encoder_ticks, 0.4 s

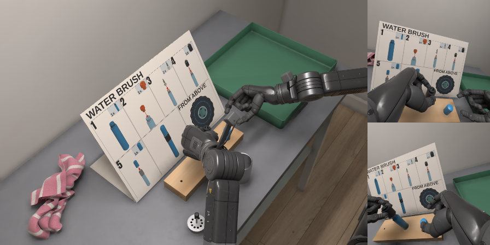R joints 24 63 -39 120 34 -31 98, 482 -192 108, 27 77 -57, 94 -33 0, 22, tips 15 21 124, 15 73 125, 6 43 74, -10 40 66, -21 39 59. L joints 39 14 -45 112 17 -68 86, 499 -68 147, 15 -75 -65, -98 -19 -1, 9, tips 15 -30 124, 15 -64 125, 7 -44 63, -10 -42 56, -22 -41 51. Torso joints 283. Camera 132 521 1008, 39 -52 -76, -82 -58 -2
2323,2769,1603,3409,2436,1699,3162,22,15,21,124,15,73,125,6,43,74,-10,40,66,-21,39,59,2489,2210,1532,3319,2245,1274,3027,9,15,-30,124,15,-64,125,7,-44,63,-10,-42,56,-22,-41,51,283

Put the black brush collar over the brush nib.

2323,2769,1603,3409,2436,1699,3162,22,15,21,124,15,73,125,6,43,74,-10,40,65,-21,39,59,2486,2211,1532,3316,2243,1278,3027,0,18,-50,117,18,-43,118,7,-45,63,-11,-42,56,-21,-41,51,283
